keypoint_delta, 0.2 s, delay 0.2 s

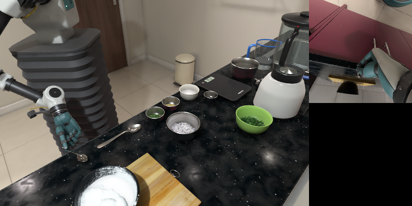R -350 546 499, 39 5 -92, 17 98 13, 0, tips 15 40 124, 17 52 125, 6 44 70, -10 40 62, -21 39 56. Camera 544, -3 58 81, 100 5 0

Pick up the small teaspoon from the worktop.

R501475499499500500499500500t503521491i503479490m500500496r500500496l501501497
